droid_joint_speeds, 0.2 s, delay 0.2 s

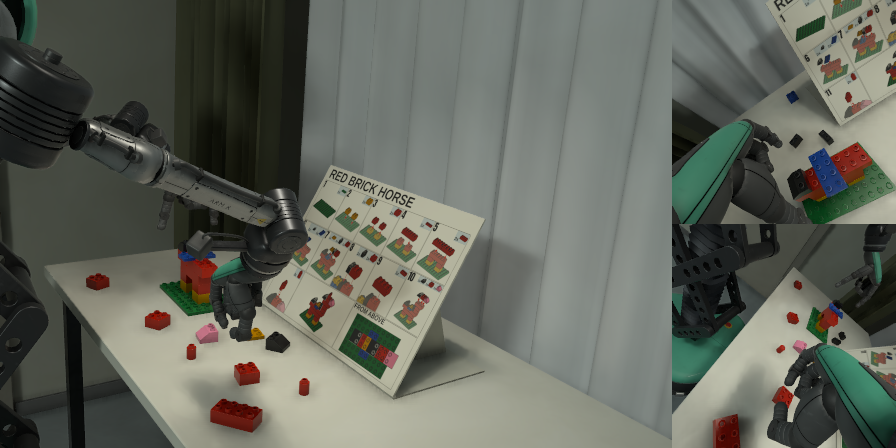R joints 20 77 -45 94 116 -63 -97, 335 -346 104, 0 1 -100, -6 100 1, 11, tips 18 29 106, 17 66 107, 6 44 74, -10 40 66, -22 39 59. L joints 10 28 -36 121 4 -79 50, 418 90 145, 0 -11 -99, -100 -6 0, 65, tips 15 9 124, 15 -97 125, 6 -44 74, -10 -40 66, -21 -39 59. Torso joints 342. Camera -11 -1219 537, 48 83 -27, 87 -49 6

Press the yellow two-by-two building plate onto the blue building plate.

[0.00, 0.00, 0.00, 0.01, 0.00, 0.00, 0.00, 0.88, 0.000, 0.000, 0.000, 0.000, 0.000, 0.000, 0.000, 0.000, 0.000, 0.000, 0.000, 0.000, 0.000, 0.000, 0.000, 0.14, -0.24, -0.21, -0.19, -0.17, -0.02, -0.01, 0.61, 0.000, -0.035, -0.042, 0.005, 0.047, -0.050, 0.000, 0.000, 0.000, 0.000, 0.000, 0.000, 0.000, 0.000, 0.000, 0.000]
